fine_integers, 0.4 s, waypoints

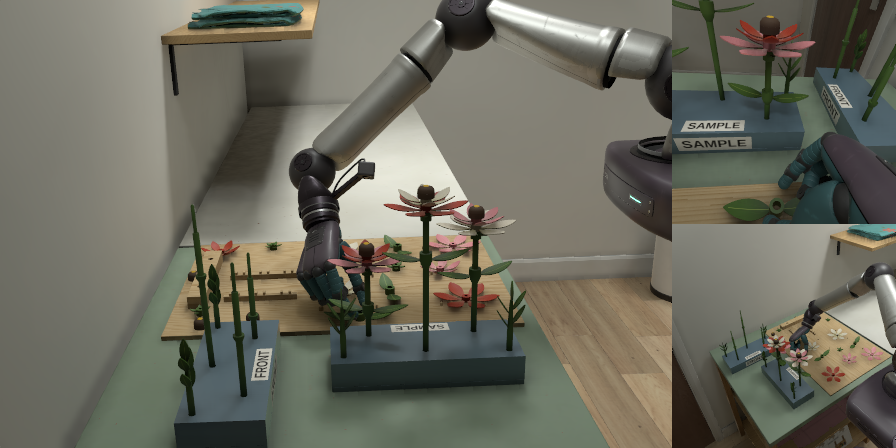R 547 37 33, -46 20 -86, 40 92 0, 16, tips 15 25 125, 15 69 125, 6 44 74, -10 40 66, -21 39 60. Base. Camera 572 1075 532, 0 -94 -33, -100 1 -4
54735,3701,3269,-5312,-25675,-1386,1623,1542,2494,12468,1507,6862,12533,645,4372,7416,-966,3982,6582,-2140,3882,5954,0,0,0

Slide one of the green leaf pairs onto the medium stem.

54817,3687,2379,-5308,-25696,-1387,1444,1488,2850,12468,1503,6537,12529,624,4414,7354,-966,3982,6591,-2119,3885,5963,3,-3,0
